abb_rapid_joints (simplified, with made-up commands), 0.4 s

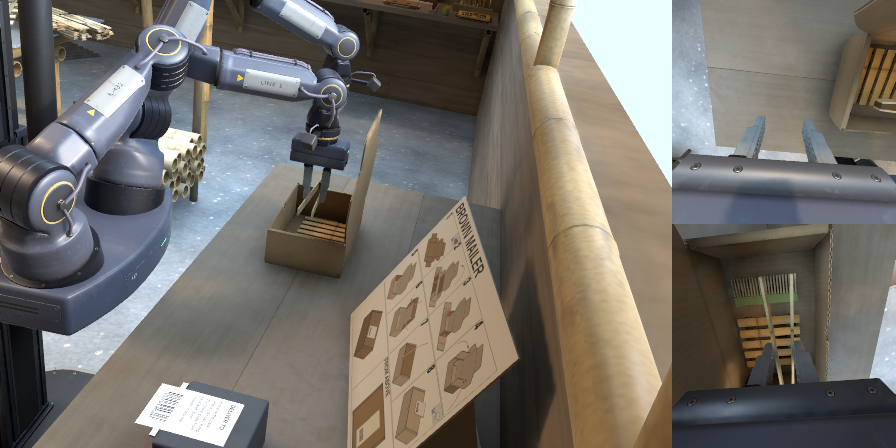R joints -73 82 -70 60 53 83 113, 453 187 110, 1 0 -100, -100 6 -1, 23. L joints -16 24 -49 90 0 64 -32, 440 412 154, 1 0 -100, -6 -100 0, 45. Torso joints 440. Base. Camera 605 -1067 691, -7 89 -45, 98 15 13
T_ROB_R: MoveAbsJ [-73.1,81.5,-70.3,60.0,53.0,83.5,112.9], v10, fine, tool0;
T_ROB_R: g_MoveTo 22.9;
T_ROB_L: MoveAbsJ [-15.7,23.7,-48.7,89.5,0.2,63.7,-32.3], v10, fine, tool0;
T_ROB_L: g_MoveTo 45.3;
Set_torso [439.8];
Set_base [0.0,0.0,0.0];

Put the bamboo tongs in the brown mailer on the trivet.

T_ROB_R: MoveAbsJ [-71.8,85.6,-69.2,61.2,55.7,79.2,111.2], v150, fine, tool0;
T_ROB_R: g_MoveTo 13.1;
T_ROB_L: MoveAbsJ [-15.6,23.8,-48.7,89.6,0.3,63.5,-32.4], v10, fine, tool0;
Set_torso [441.2];
Set_base [-0.1,0.0,0.0];
